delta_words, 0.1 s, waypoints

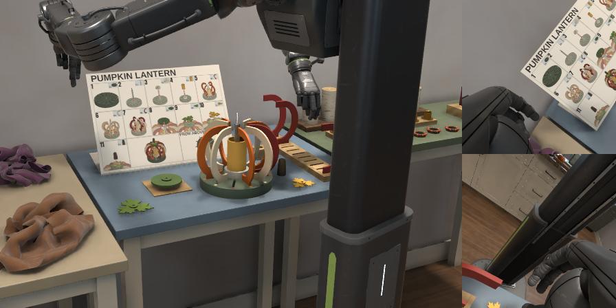R 225 474 1601, 4 100 3, 25 2 -97, 19, tips 12 23 104, 20 55 106, 5 55 106, -9 34 55, -18 32 50. L -389 361 1507, 0 100 0, 10 0 -100, 45, tips 13 0 104, 13 -79 105, 6 -37 62, -8 -34 55, -18 -32 50. Base. Camera 1472, 0 35 94, 100 -1 0

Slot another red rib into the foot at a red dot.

R right 66 down 1 away 22 tipaway 2 ccw 8 tipright 9 close 1t500500500i500499500m500500500r500500499l501500498 L right 0 close 1t500500500i500500500m500500500r500499499l500500499 B499500500
